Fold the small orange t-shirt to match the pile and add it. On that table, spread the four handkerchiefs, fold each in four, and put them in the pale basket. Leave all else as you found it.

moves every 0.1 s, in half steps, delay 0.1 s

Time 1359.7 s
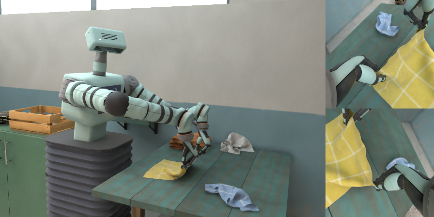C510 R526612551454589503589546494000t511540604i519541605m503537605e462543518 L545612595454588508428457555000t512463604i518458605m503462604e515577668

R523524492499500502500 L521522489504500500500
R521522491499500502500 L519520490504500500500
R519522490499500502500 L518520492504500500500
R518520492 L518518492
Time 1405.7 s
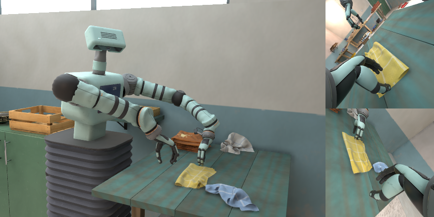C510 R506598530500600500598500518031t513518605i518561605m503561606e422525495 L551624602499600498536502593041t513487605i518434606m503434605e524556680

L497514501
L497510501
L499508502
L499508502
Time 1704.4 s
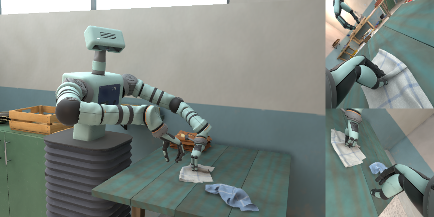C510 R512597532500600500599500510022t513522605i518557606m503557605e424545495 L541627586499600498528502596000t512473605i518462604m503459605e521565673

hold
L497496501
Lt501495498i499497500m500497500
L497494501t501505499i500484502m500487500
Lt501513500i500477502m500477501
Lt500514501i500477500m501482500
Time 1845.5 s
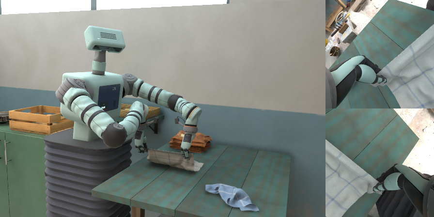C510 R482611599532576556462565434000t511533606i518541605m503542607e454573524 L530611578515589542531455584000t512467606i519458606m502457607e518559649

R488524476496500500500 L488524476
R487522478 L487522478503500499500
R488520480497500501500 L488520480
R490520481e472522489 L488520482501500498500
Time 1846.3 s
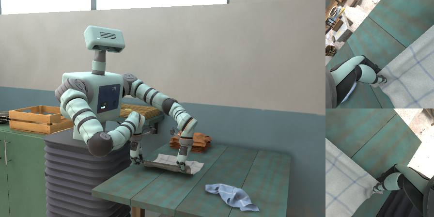C510 R477622590531578554461563433000t511533606i518541605m503542607e442580518 L525622569517587546530451582000t512467606i519458606m502457607e510562637

R492512486 L492514488
R495510492 L495510492501500498500
R495506496 L496506494
hold
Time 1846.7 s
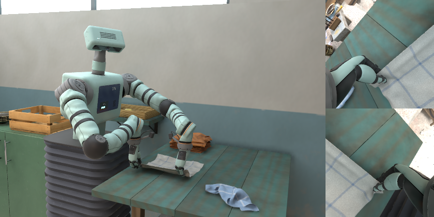C510 R476625587531579553460562432000t511533606i518541605m503542607e439582517 L524625566518587547530450581000t512467606i519458606m502457607e507563633

R497498501
hold
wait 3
R500498504 L499496504
hold
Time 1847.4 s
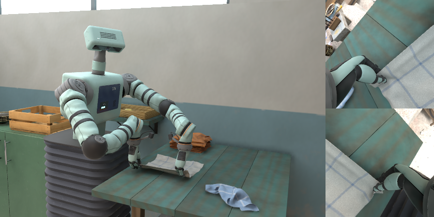C510 R476625587531579553460562432000t511533606i518541605m503542607e439582517 L524625566518587547530450581000t512467606i519458606m502457607e507563633

hold
hold
Rt503513496i499493497m500496497 L499496504t502487496i498506497m501504497
Rt502504499i500502500m500503499 Lt501497498i499498499m501497498
Rt502493499i500513501m500512500 Lt501507499i500487501m501489499
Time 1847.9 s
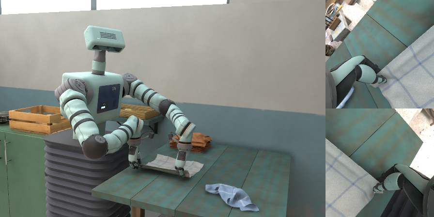C510 R476625587531579553460562432000t511533606i519541605m503543606e440582517 L524625566518587547530450581000t511468606i518458605m502457607e508563633

Rt502489499i500517501m500513500 Lt502510499i500485501m501487500
Rt501488498i499513499m500511499 Lt501511499i500485500m501490500
Rt500493499i499506499m500505499 Lt500506500i500494499
Ri499501500
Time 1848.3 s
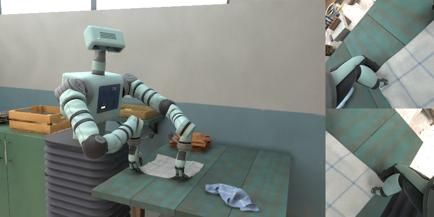C510 R476625587531579553460562432020t513524605i518556605m503556605e440582517 L524625566518587547530450581021t513477605i518443606m504444606e508563633

Lt500501500
hold
hold
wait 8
R496496499 L496498499502500501500
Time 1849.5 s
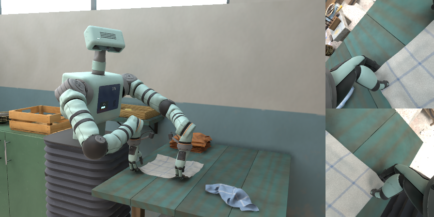C510 R476625587531579553460562432022t513522604i518557606m503557605e440582517 L524625566518587547530450581023t513478605i518443606m504443605e508563633

R494496493 L494498493
R492496486 L492496488503500499500
R491496484 L489494483
R489496483 L488494480503500499500
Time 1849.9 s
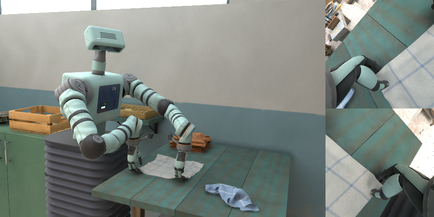C510 R475625584531579553460562432022t513522604i517557606m503557605e437581515 L523625563518586549529448580023t513478605i518443606m504443605e504562628

R489494483 L489494483503502499500
R490492481 L488490482
R490488481 L488488482501500498500e477480470
R489480483 L488480482e479474470
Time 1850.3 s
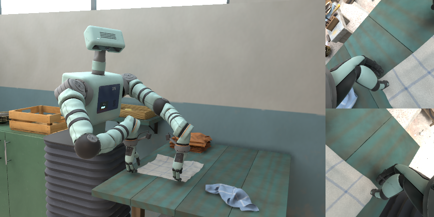C510 R473623580532579553460562432022t513522604i517557606m503557605e433579511 L521623558518585550530447579023t513478605i518443606m504443605e499559622

R491474484 L488472480e478476474
R493472484497504501500 L492470488498498499500e492484488
R491470486497510503500 L495468496496496500500e510488506
R492466488495520507500 L500464506493492502500
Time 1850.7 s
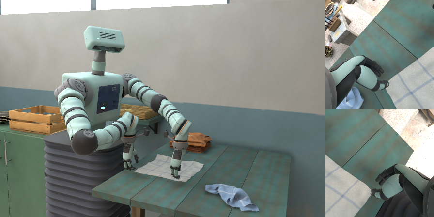C510 R471618575533579551457561433022t513522604i517557606m503557605e433573507 L519618555518585549528448580023t513478605i518443606m504443605e498555619

R494462489493530508500 L502462511490488503500
R494458487492532510500e527452491 L502460516490486503500
R495458485492534510500 L503456520490486503500
R496458488492534510500 L503456520490486503500
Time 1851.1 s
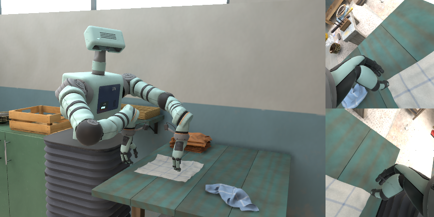C510 R470609571539584538438554443022t513522604i517557606m503557605e439562505 L520609557512589544521454586023t513478605i518443606m504443605e508552629

R498458489492532510500 L502458522490486505500
R500462489492532510500 L501462524490486505500
R501466492492534510500 L503466525490486503500
R502472494495534509500 L504474523490486503500
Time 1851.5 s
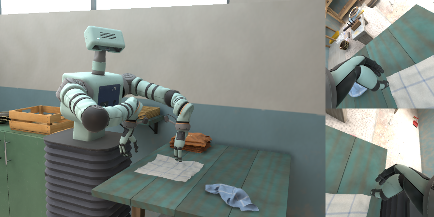C510 R470601568540589522422546458022t513522604i517557606m503557605e444550504 L521601561506592538512462592023t513478605i518443606m504443605e515550639

R502480494495534509500 L504480523490486503500
R502486494499534508500 L504484523493488502500
R503490497502534505500 L503488520496490500500
R503490497505534504500 L503490520496488499500
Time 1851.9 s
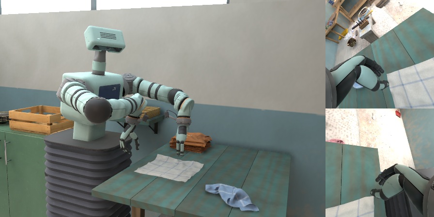C510 R471599566540591511411541480022t513522604i517557606m503557605e445544504 L521598566502595532503467595023t513478605i518443606m504443605e519549646

R504490495505534504500 L502492522496488499500
R502490494504534506500 L501492524496490499500
R503492497504534506500e488502493 L503490525496490499500
R506492496505534504500e486504492 L503490525496490500500
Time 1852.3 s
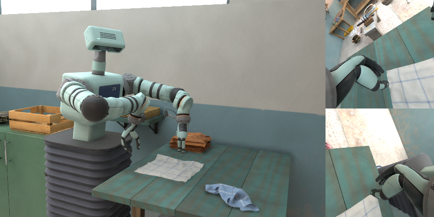C510 R472597565538592504408538506022t513522604i517557606m503557605e442543502 L522597570501596530494471595023t513478605i518443606m504443605e522549653

R504492495505534504500e488500493 L503492525496488500500
R504492495504534506500 L503492525498488499500
R506492496504534506500 L502492527498490499500
R506492496505534504500 L502492527496490499500
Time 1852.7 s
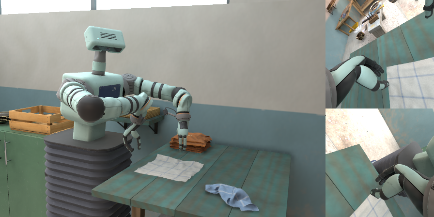C510 R473596563534594498411533532022t513522604i517557606m503557605e439543501 L523596576498596527486473595023t513478605i518443606m504443605e524548660

R505492498505534504500 L502492527496488499500
R505492498505534504500 L502492527496488499500
R506494496505534504500 L502494527496490500500
R507494494504534506500 L503494525496490500500
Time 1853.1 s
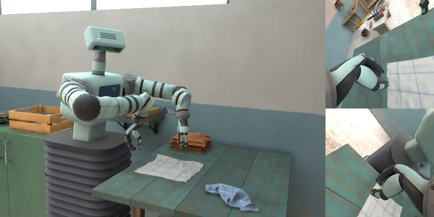C510 R475595562529595493422528556022t513522604i517557606m503557605e436542499 L524595581497597523477477595023t513478605i518443606m504443605e525548667

R506494496504534506500 L502494527496488499500
R506494496505534504500 L504494527496488499500
R506494496505534504500 L504494527496490499500
R508494497505534504500 L502494527496490499500
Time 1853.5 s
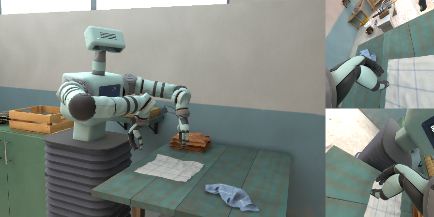C510 R476594560523597489439523576022t513522604i517557606m503557605e433541497 L525594587496598520469480593023t513478605i518443606m504443605e526547674

R508494497504534506500 L502494527496490499500
R508494497504534506500 L502494527496488500500
R508494497505534504500 L502494527496488500500
R506496496503534503500 L502494527496490499500
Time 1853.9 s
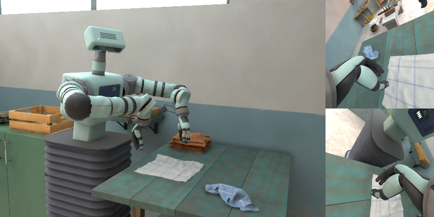C510 R478594559515598487460518590022t513522604i517557606m503557605e430541496 L526594592495599516461484590023t513478605i518443606m504443605e526547680

R506496496503536503500 L503496525496490499500
R508496497505536504500 L503496525496488499500
R508496497505534504500 L503496525496488499500
R506496496504534506500 L503496525496490499500
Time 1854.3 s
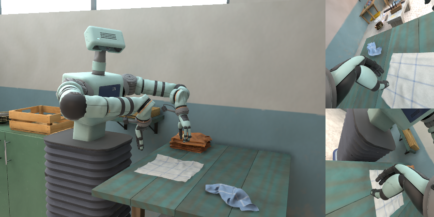C510 R480593558508599487486514598022t513522604i517557606m503557605e427540495 L527593597495599512453487587023t513478605i518443606m504443605e525547687

R506496496504534506500 L503496525498490499500
R508496497505534504500 L504496523496488499500
R508496497505534504500 L502496522496488499500
R507498498505534504500 L502498522496490499500
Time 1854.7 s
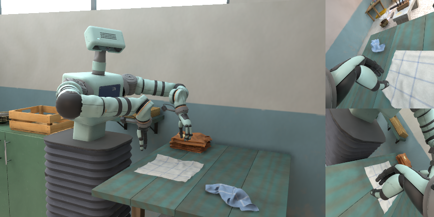C510 R482593557501599489512510599022t513522604i517557606m503557605e424539494 L528593602495599509445490583023t513478605i518443606m504443605e524546692

R505498498506534502500 L502498522496490499500
R505496498502534501500 L503496520498490499500
R507496498501534498500 L503496520498492499500
R506498500501534496500 L503498520498492499500
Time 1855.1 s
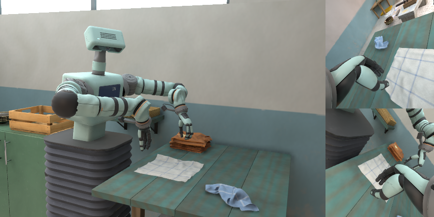C510 R483593556497600492538508592022t513522604i517557606m503557605e420538493 L529593607496600506439492579023t513478605i518443606m504443605e523546697

R506498500501536498500 L503498520498492499500
R506498502501536498500 L504498519499492497500
R507498503501534496500 L504498519501492498500
R507498503501534496500 L503498520500492500500
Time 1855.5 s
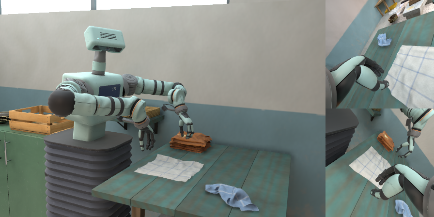C510 R485593556497600494561507579022t513522604i517557606m503557605e418537493 L530593611497600505434494575023t513478605i518443606m504443605e522545701

R508498501501536498500 L503498520498490499500
R507498503501536498500 L504498519499490497500
R509498505501534498500 L502498518499492497500
R509498505501534498500 L502500518498492499500
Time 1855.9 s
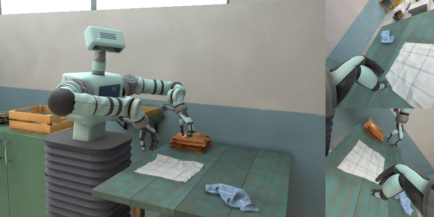C510 R487594557497600496581505559022t513522604i517557606m503557605e419537493 L531593615497600504429495570023t513478605i518443606m504443605e520545704

R509498505501536498500 L504500519498492499500
R508500507501536498500 L504500519499492497500
R508500507501536498500 L502498518501492498500
R508500507501534496500 L502498518500492500500
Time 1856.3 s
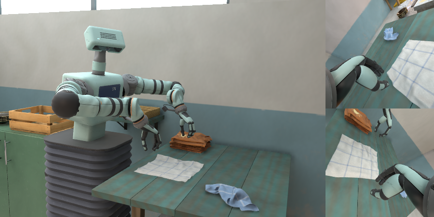C510 R490594558497600497594504535022t513522604i517557606m503557605e422539494 L532594619498600503425497566023t513478605i518443606m504443605e519545708

R509500505501534496500 L502500518498492499500
R508498507501536498500 L502500516499492497500
R510498508499536497500 L502500516499492497500
R510500508499534497500 L504502517498492499500
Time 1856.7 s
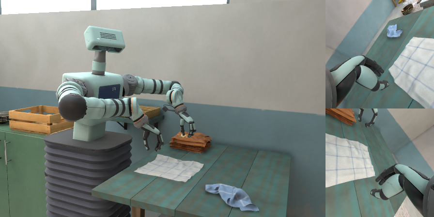C510 R492594559498600498600502508022t513522604i517557606m503557605e428542496 L533594622499600502421498561023t513478605i518443606m504443605e517544711

R510502508501534498500 L504500517498490499500
R510500508501536496500 L502500516499490497500
R508500507501534496500 L501500515499492497500
R505500508501528498500 L501500513500494500500
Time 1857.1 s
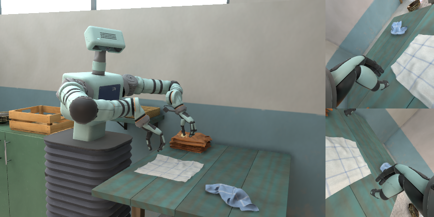C510 R495595561500600500598500481022t513522604i517557606m503557605e436545499 L534595626500600500417500555023t513478605i518443606m504443605e516544713

R504500506500520500500 L501500509500496500500
R501500503500510500500
hold
hold
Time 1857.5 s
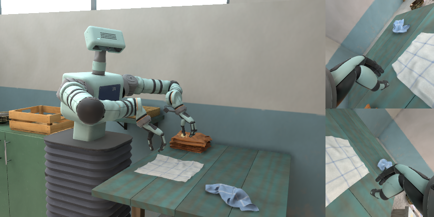C510 R495596562500600500596500472022t513522604i517557606m503557605e440545501 L534595627500600500416500554023t513478605i518443606m504443605e516544714

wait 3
R496498499 L498498499
hold
L498496499
hold
hold
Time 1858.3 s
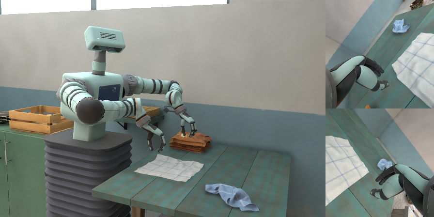C510 R495596561500600500596500472022t513522604i517557606m503557605e439545501 L535595626500600500416500554023t513478605i518443606m504443605e516544714

R503510510500502500500t500495500i500505499m500505500 L493510497500498500500t500505500i500495500m500495500
R509524521500506500500t500489500i500511499m500511500 L485526494t500510500i500489500m500489500
R514538529500508500500i500510500 L480540490499496497500t500510500
R516548536499510497500 L477548489
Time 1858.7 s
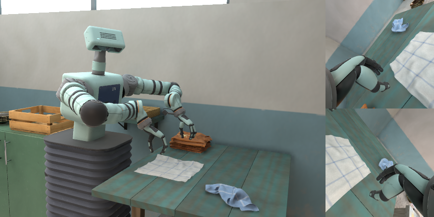C510 R497601565500600500595500469039t513514604i518566605m503566605e444550504 L532601625501600500415501552040t513486605i518434606m504434605e516549712

R518550537499510497500 L477548489500496500500
R515546534501510498500 L478546489500494500500
R513544528501510498500 L480544490
R510540525499510497500 L481542493499496497500
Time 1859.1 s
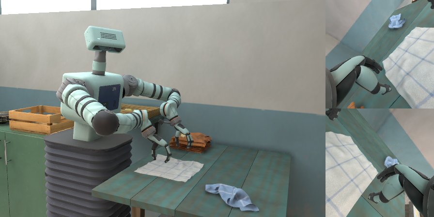C510 R502613572501600499592499461044t513511604i518568605m503568605e451560513 L528613623501600500413501549045t512489605i518432606m504432605e516558708

R505536519499510497500 L488536493499494497500e497528486
R504532512501510498500 L491532496
R502530507e505516515 L494530498500498500500
R499528502500502500500 L496528499500498500500
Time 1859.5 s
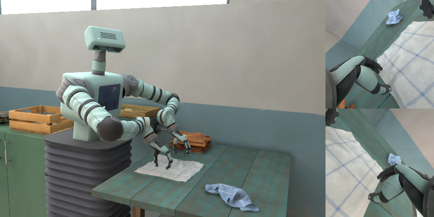C510 R503621576501600499589498455044t513511604i518568605m503568605e454565518 L526621622501600500412501547045t512489605i518432606m504432605e515564706

R498524499 L498524499
R496520500 L498520499
R498518499 L497518501
R498516499 L497516501
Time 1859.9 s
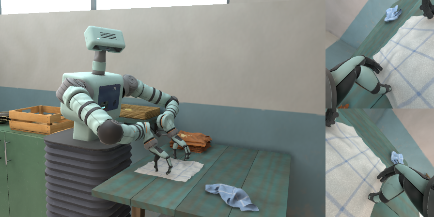C510 R503627575501600499589498455044t513511604i518568605m503568605e453568519 L526626622502600500411501546045t512489605i518432606m504432605e514567706

R497510501 L498512499
R497506501 L498506499
hold
hold
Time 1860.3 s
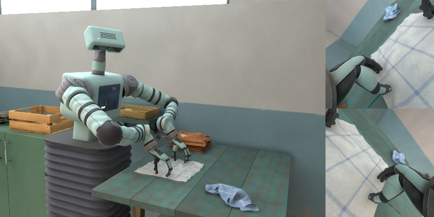C510 R503628576501600499589498455043t512512604i518568605m503568605e453569519 L526628621502600500411502546045t512489605i518432606m504432605e513568705

Rt501502500i500498500m500499500 Lt500498500i500502500m500502500
Rt501505500i500495500m500495500 Lt500494500i500505500m500505500
Ri500495500 Li500505500m500505500
Ri500495500m500495500 Li500506500m500505500
Rt500505500i500495500m500495500 Lt501495500i500506500m500505500
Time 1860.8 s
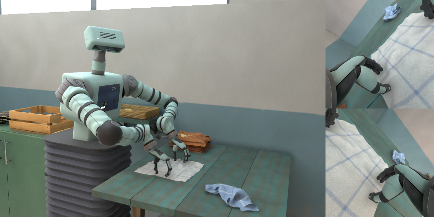C510 R503628576501600499589499455037t512513604i518563605m503563605e453569519 L526628622501600500411501546037t512486605i518437606m504437605e513568705

Ri500495500m500495500 Lt501495500i500506500m500505500
Ri500494500m500495500 Li500506500m500505500
Rt501505500i500494500m500495500 Lt500495500i500506500m500505500
Ri500494500m500495500 Lt500494500i500506500m500505500
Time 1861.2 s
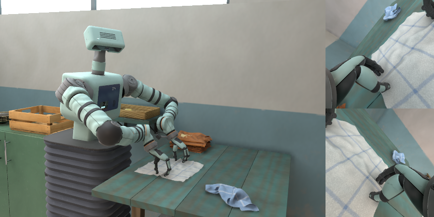C510 R503628576501600499589499455029t512515604i517557606m503557605e453569519 L526628622501600500411501546027t512483605i518444606m504443605e513568705

Rt501505500i500494500m500495500 Lt500494500i500506500m500505500
Rt500505500i500494500m500495500 Lt500493500i500506500m500505500
Rt500505500i500494500m500495500 Lt501493500i500507500m500505500
Rt500505500i500493499m500495500 Lt501493500i500507500m500506500
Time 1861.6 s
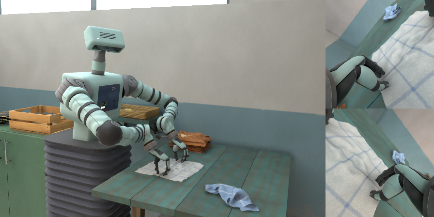C510 R503628576501600499589498455019t512519604i518550606m503551605e453569519 L526628621501600500411501546015t512478605i518452606m504449606e513568705

Rt500506500i500493499m500495500 Lt501493500i500507499m500506500
Rt500506500i500494499m500495500 Lt500493499i500507498m500506499
Rt500506500i500496500m500495500 Lt500493499m500506499
Rt501507500i500496499m500495500 Lt500493500m500505500
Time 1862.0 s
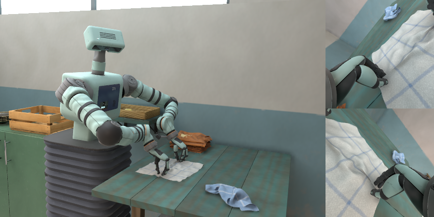C510 R503628576501600499589499455008t512523605i518542605m503545605e453569519 L526628622502600500411502546001t513471605i518459605m504457605e513568705

Rt501507500i500496499m500495500 Lt500498499m500504500
Rt501504499i501500500m500498500 Lt500495499i499503499m500501500
Rt501509498i500497499m501498499 Lt501490496i498507497m500502498
Rt501513497i499494498m501496498 Lt501488496i498508497m500503498
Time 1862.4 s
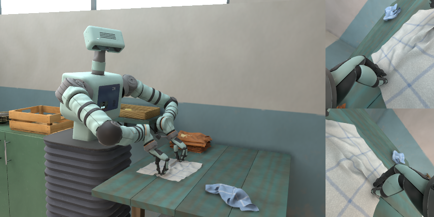C510 R503628576501600499589498455002t512525605i518540605m503541606e453569519 L526628621502600500411502546000t512470605i518459605m504460606e513568705

Rt501513497
hold
Rt501509497i499496498m500497499
Lm500502499
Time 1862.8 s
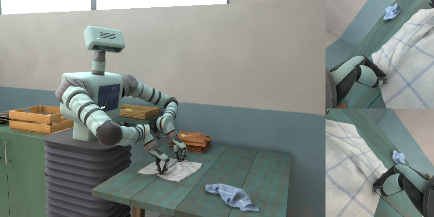C510 R503628576501600499589498455000t512532604i517538604m504538604e453569519 L526628621502600500411502546000t512470605i517459605m504460605e513568705

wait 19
Rt501506498i500497499m500501500 Lt501490497i500506498m500501499
Rt501496500i501508502m499511502 Lt501500499i501495501m500491501
Rt501483501i501521503m499522502 Lt501513500i501481502m500478501
Rt501477501i501530501m500527501 Lt501519500i500474501m500475501
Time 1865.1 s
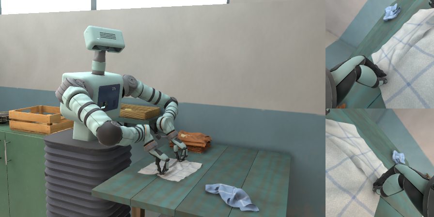C510 R503628576501600499589498455004t513528604i517543606m503546605e453569519 L526628621502600500411502546006t512472604i518455606m503451605e513569705

R499502497500502500500t500478500i500530499m500524500 Lt500520500i499476500m500480500
Rt500488499i500527495m501518499 Lt500510500i499480497m500489499
Rt500496500i500520495m500507500 Li499487497m500494499
Rt500498500i500508498 Lt500503499i500495498
